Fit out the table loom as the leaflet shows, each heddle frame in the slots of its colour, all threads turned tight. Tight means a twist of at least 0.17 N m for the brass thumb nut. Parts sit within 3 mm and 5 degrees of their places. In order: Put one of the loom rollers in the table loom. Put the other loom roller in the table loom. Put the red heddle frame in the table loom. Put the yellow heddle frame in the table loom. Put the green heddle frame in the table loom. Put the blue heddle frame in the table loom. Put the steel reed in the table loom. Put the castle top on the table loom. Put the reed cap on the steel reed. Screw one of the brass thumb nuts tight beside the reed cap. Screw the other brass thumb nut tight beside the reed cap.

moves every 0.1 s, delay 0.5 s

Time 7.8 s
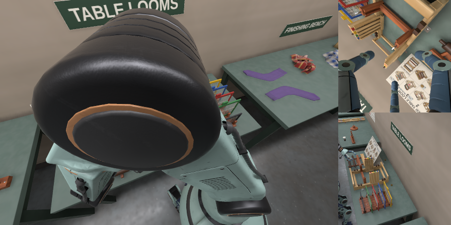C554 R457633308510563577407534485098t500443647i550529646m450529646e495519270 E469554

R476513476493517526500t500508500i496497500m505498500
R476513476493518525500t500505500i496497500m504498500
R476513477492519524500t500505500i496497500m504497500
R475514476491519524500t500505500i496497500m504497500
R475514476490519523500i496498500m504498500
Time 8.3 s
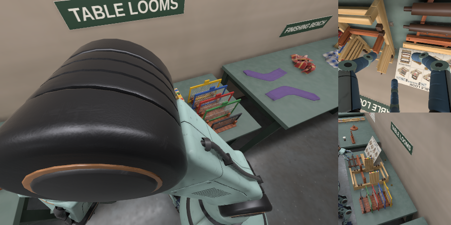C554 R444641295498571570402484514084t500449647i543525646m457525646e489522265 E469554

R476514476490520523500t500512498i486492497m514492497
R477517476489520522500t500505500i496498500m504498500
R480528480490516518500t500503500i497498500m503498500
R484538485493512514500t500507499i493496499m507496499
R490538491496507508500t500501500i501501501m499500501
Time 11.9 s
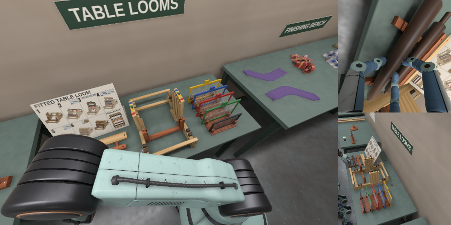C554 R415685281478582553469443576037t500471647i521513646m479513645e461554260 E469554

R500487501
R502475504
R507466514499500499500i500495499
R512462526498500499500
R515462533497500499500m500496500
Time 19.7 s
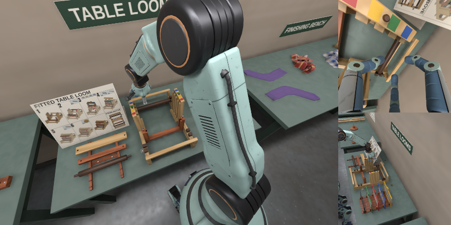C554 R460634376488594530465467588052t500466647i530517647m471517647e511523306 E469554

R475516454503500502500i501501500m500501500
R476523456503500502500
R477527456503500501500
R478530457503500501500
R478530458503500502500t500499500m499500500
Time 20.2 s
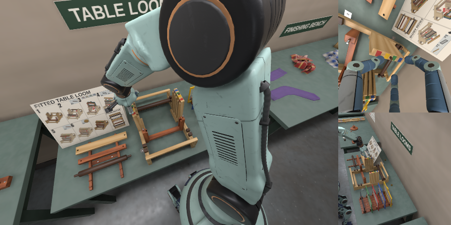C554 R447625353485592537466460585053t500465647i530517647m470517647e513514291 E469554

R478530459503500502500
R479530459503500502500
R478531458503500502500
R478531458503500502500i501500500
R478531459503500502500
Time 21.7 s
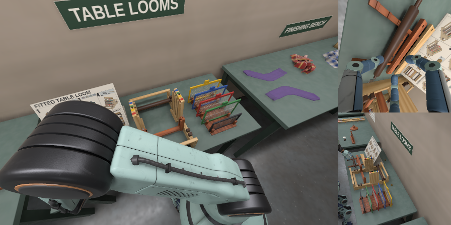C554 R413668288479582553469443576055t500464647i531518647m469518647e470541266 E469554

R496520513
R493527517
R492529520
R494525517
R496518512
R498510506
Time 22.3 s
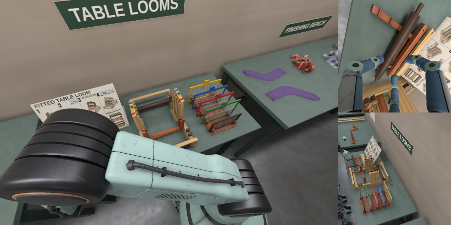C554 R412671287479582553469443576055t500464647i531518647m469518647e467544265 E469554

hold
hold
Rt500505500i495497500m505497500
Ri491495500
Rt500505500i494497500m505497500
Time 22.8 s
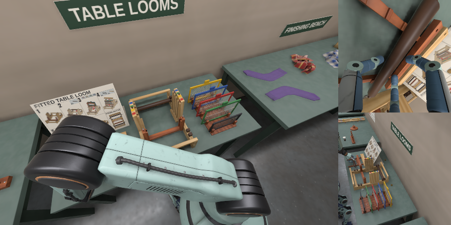C554 R409684296479582553469443576055t500464647i531518647m469518647e461555270 E469554

Rt500505500i495498500m505497500
Rt500505500i497498500m504498500
Rt500503499i497498499m504498499
Rt500505498i493495497m507496497
hold
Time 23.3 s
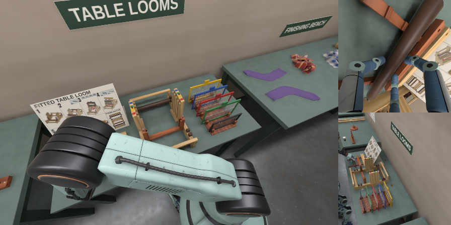C554 R409685296479582553469443576046t500468647i526515647m473516647e461556270 E469554

Rt500507498i494495498m505496498
Rt500508498m502496499
Rt500507498i498496499
Rm501496499
hold
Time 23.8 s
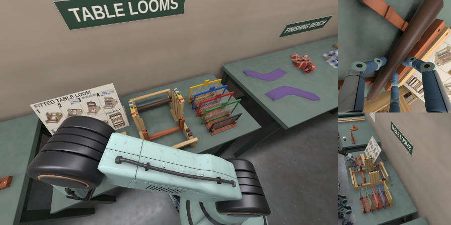C554 R409685296479582553469443576036t500471647i521513646m479513646e461556270 E469554

R500498500
R501488500
R504476502499500500500i499495499m500495499
R516470507496500499500
R528469512493500497500
R537470515491501496500
R541473517490501496500
R544476518490500496500i500495499
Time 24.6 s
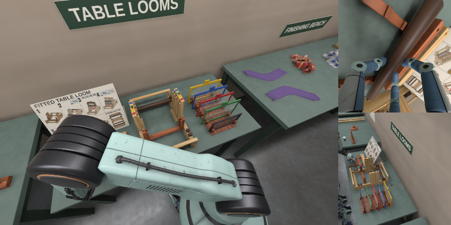C554 R409683296479582553469443576034t500471647i519513645m480513645e462554270 E469554

R544478519490500495500
R544480519489501495500
R543482518489501495500
R539485516490500496500
R535487514491500496500
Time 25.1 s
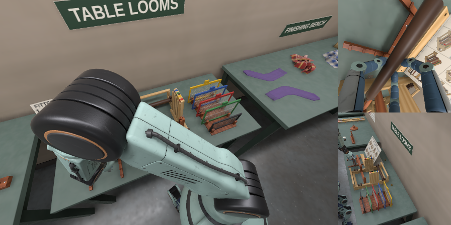C554 R424667302483589542467454583034t500471647i519512645m480512645e477535278 E469554

R534489514492500496500
R534490515492500496500
R534491515492500496500
R535493514491500496500
R539496516490500496500
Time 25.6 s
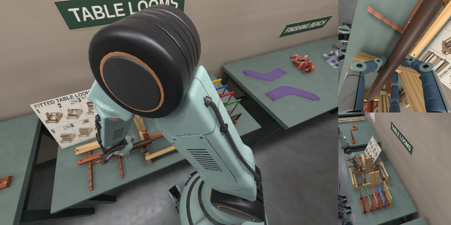C554 R447657311489596524464474590034t500471647i520512645m480512645e496521286 E469554

R543502518490500495500
R544513518490500495500
R540523517490500496500
R536530516491500496500
R532533514493500496500
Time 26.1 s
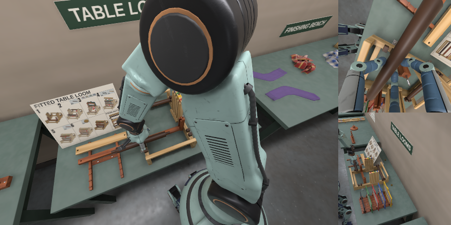C554 R466652319496600509463490593034t500471647i520512645m480512645e509516291 E469554

R526529511494500497500
R519523507496500498500
R510512504
hold
hold
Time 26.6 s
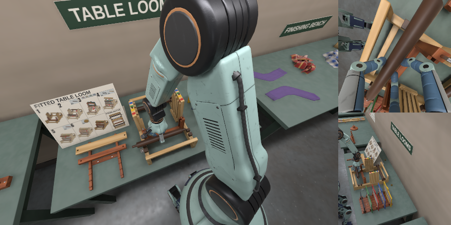C554 R488661328503599490464510593034t500471647i520512645m480512645e512521304 E469554

hold
R499504500500499500500
R499509501499498500500
R499511501
R500511500
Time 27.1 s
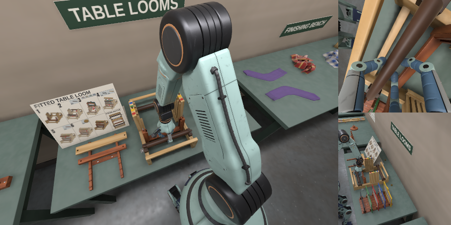C554 R497671331506598484464517592034t500471647i520512645m480512645e511528314 E469554

R500511500
R500511500
R500507500
hold
hold
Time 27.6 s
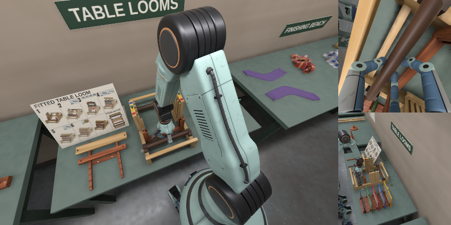C554 R497674331506598483463518591034t500471647i520512645m480512645e510531316 E469554

Rt500506498i500496500m500497500
Rt500502499i500499500m500499500
Rt500499500i501501500m499501500
Rt500497500i503502500m497502500
Rt500495500i505502500m495502500
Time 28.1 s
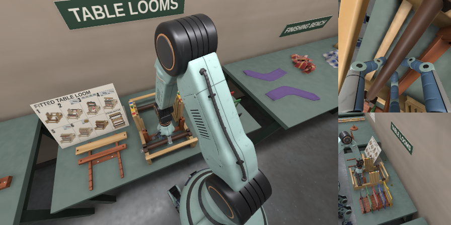C554 R497678331506598483463518591034t500471647i520512645m480512645e508534319 E469554

Rt500494500i509504501m492504501
Rt500498500
hold
hold
hold
R500488502500499500500t500501499
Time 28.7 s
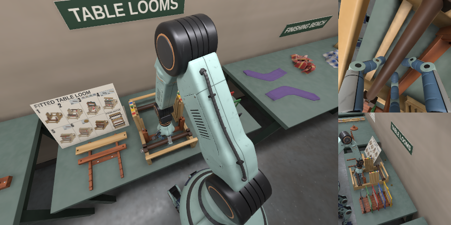C554 R497678331506598483463518591040t500467647i522514646m478514646e508534319 E469554

R500475505500498500500t500502499
R503468506500494500500t500505499i495497499m505497499
R505467506500491500500t500504500i496497500m504498500
R507470506500490499500t500504500m504498500
R508474506499489499500t500501500i499499500m501499500
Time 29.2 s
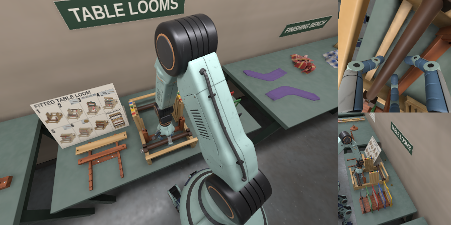C554 R497678331506598483463518591051t500465647i529517647m472517646e508534319 E469554

R508474507499487499500t500504499i494497498m506496498
R509473508499486499500t500504500i496498500m504498500
R511470508499484499500
R513469510499481499500t500503501i498499501m501499501
R515469512498477499500t500500501i499500500
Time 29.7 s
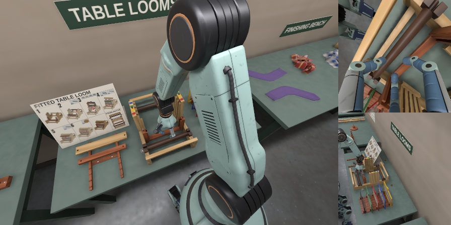C554 R499661335509598485450518585042t500470646i525514646m475515646e515523310 E469554

R517471513497476498500t500504499i495497498m505497498
R518473514497474497500t500502500i498499500m502499500
R519474515497473497500t500505498i495497498m505497498
R521475516497472496500t500501500i500500501m500500501
R522476517496471496500t500499501i502501501m498501501
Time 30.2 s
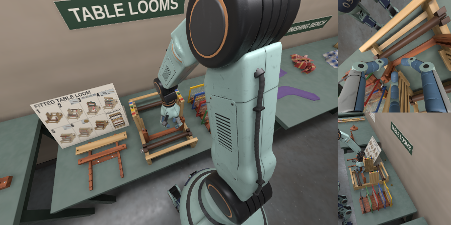C554 R505645339514598486427520565033t500475646i521512646m479512646e521516301 E469554

R522478517495470495500t500498501
R522481518495470495500
R522483518495470494500
R523485518494471493500
R523488518493471493500
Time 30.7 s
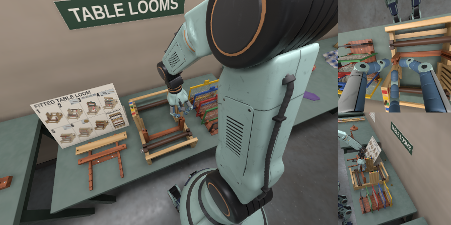C554 R516630348525596491406527520025t500478646i517510645m483510645e527512295 E469554

R523490519493471493500
R524493519492471492500
R523496518492472491500
R523498519491472490500
R524500519491472489500
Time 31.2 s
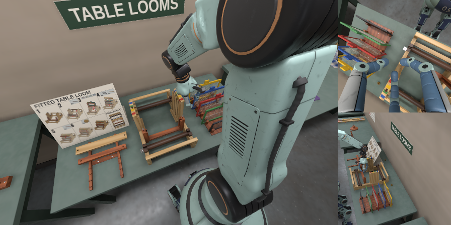C554 R529621358538592498413535465030t500477646i520512646m480511646e529511293 E469554

R524503519491473489500
R524505519490473488500
R523509519489474488500
R523513520488475487500
R522518519489476487500
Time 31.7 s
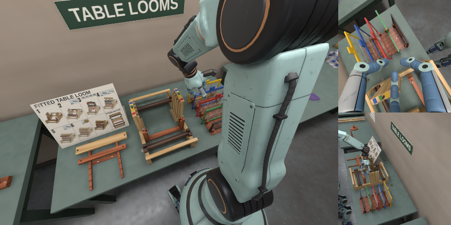C554 R544618369552585508456535418030t500477646i520512646m480511646e530512297 E469554

R521523517489478487500
R518528515490481488500
R516530513492484490500
R513526510493487492500
R510519507495490494500
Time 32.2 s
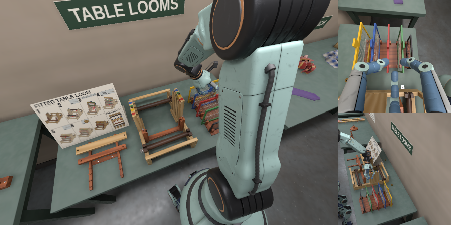C554 R555622379563576518502522402030t500477646i520512646m480511646e530516304 E469554

R505510504498495497500
hold
hold
hold
R506506502500499500500
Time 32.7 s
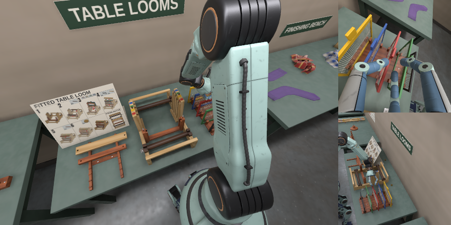C554 R565637387570567527536501407030t500477646i520512646m480511646e529525318 E469554

R512513503
R517517505
R518518506
R516515506
R512511504
R506506502
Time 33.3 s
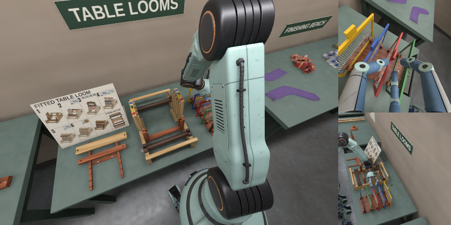C554 R566638388570566528537500407030t500477646i520512646m480511646e530526320 E469554

hold
hold
Rt500505500i496498500m504498500
hold
Ri496497500m504498500
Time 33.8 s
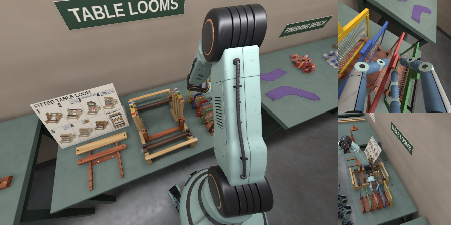C554 R574647390569566528537500407030t500477646i520512646m480511646e533531326 E469554

Rt500505500i496497500m504498500
Rt500505500i496497500m504498500
Ri496498500m504497500
Rt500505500i496498500m504497500
Rt500499500i499500500m504497500
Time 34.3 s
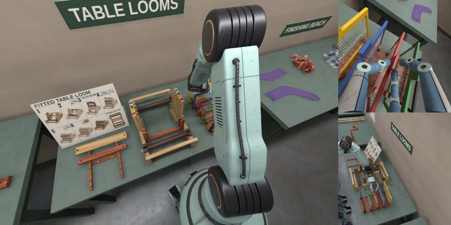C554 R575647391569566528537500407023t500481646i517510647m483510647e533532327 E469554

Rt500504498i494496497m506497497
Rt500514492i484490489m516490489
Rt500523487i475485481m524486481
Rt500524485i477485481m522485481
Rt500524485i480485483m520485483
Ri481484484m519484484
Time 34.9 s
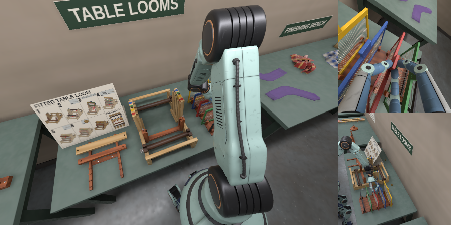C554 R575647391569566528537500407012t500485647i512508647m489507647e533532327 E469554

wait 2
R500488500
R499474500i482483484m518483484
R497464498
R493459497
R486456495
R480453493i483482484m517482484
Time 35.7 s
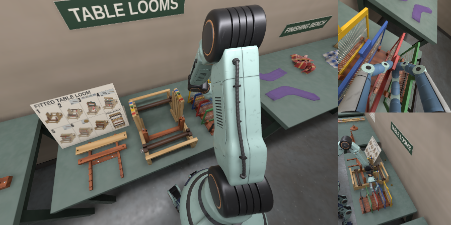C554 R575647391569566528538500407003t500488646i505506643m495506644e533532327 E469554

R477453493
R477452493
R477452493
R477453492i484482485m516482485
R475455492
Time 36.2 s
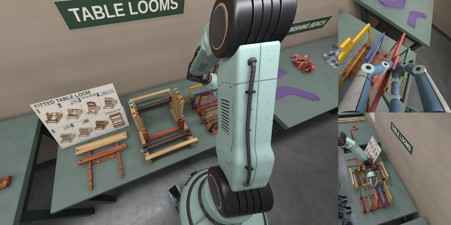C554 R572628389569566528538500407002t500488646i505506643m494506644e533521314 E469554

R472458491
R464467488
R456478486t500524484i485482485m515481485
R452490485
R450497484
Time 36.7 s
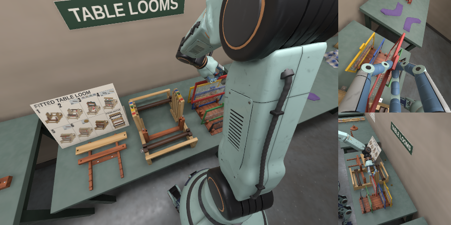C554 R559602385569566529538500407002t500488646i505505643m494505644e532512297 E469554

R449501484i486482486m514481486
R448501484
R448501483
R449502484
R449502484t500525484i487482487m513481487
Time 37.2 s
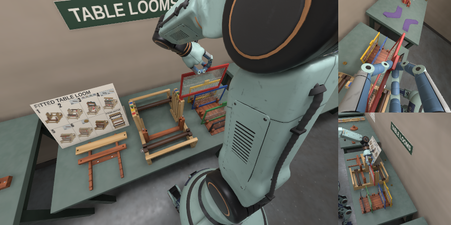C554 R538586378570566529538500407002t500487646i505505643m494505644e529509289 E469554

R449503484
R450504485
R455506486
R465507488t500526483i488481487m512481487
R475506492
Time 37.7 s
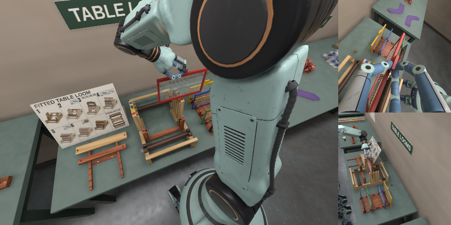C554 R510586369570566529538500407002t500487646i506505643m494505644e521512291 E469554

R487503496
hold
Ri489481488m511480487
hold
R500500500
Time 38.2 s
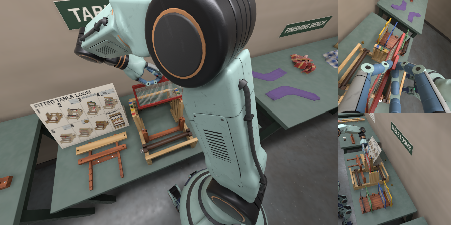C554 R486588361570566528537500407002t500487646i506505644m494505644e508518294 E469554

R500503500m510480488
R501507500
R501509500t500526482i490481489
R500509500500499499500
R500508500
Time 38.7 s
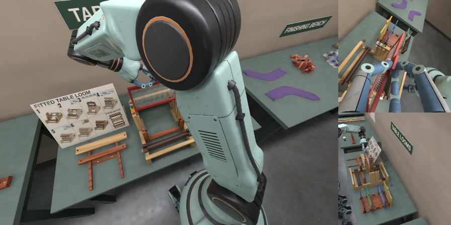C554 R483589360570566528537500407002t500487646i506505644m494505644e506519295 E469554

R500507499
R500505499
hold
hold
hold
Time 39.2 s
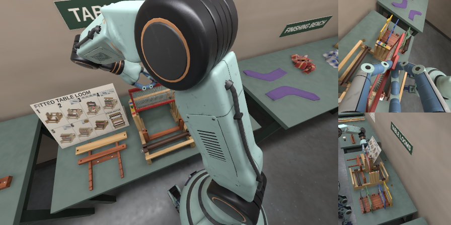C554 R483592360570565529538500407002t500487646i506505644m494504644e505520295 E469554

R500505500
R499511500499501500500
R499516500499501499500t500527482i491481489m509481489
R499521501
R500529500
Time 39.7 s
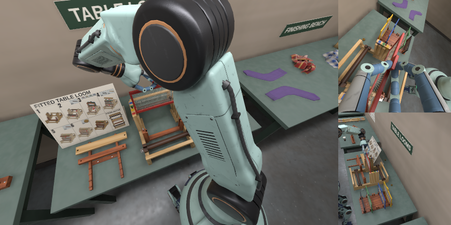C554 R483595360570565529538500408002t500487646i506504644m494504644e505520295 E469554

R500534500
R500538500
R500538500
R500538499
R500538499
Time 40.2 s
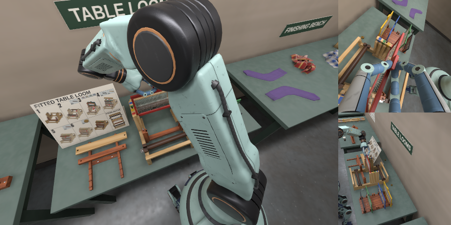C554 R483603360571565528537499407002t500487646i506504644m494504644e502522297 E469554

R500538500
R500536500
R499528500
R500521500
R500515500t500528481
